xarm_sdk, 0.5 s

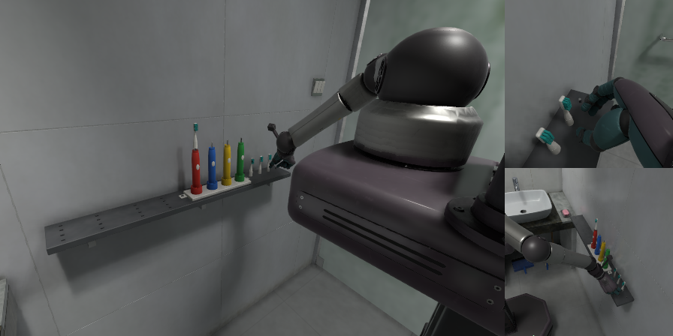R 616 -379 44, 62 0 -79, 0 -100 0, 26, tips 15 26 124, 24 67 125, 7 67 125, -10 41 66, -22 39 60. Base. Camera -24 394 415, 66 -66 -37, -69 -72 6
arm.set_servo_cartesian([616.4, -379.5, 44.3, -179.8, -38.1, 0.1])
arm.set_gripper_position(230)
arm.move_thumb(15.3, 26.4, 124.5)
arm.move_index(23.9, 67.3, 125.2)
arm.move_middle(6.6, 67.3, 125.5)
arm.move_ring(-10.1, 40.7, 65.7)
arm.move_little(-21.6, 39.3, 59.8)
base.move(0.0, 0.0, 0.0)

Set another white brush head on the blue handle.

arm.set_servo_cartesian([622.4, -383.7, 43.4, -179.9, -38.0, -0.2])
arm.move_thumb(15.3, 26.5, 124.5)
arm.move_index(23.9, 67.5, 125.1)
arm.move_middle(6.6, 67.4, 125.4)
arm.move_ring(-10.1, 40.7, 64.9)
arm.move_little(-21.3, 39.4, 59.8)
base.move(0.0, 0.1, 0.0)
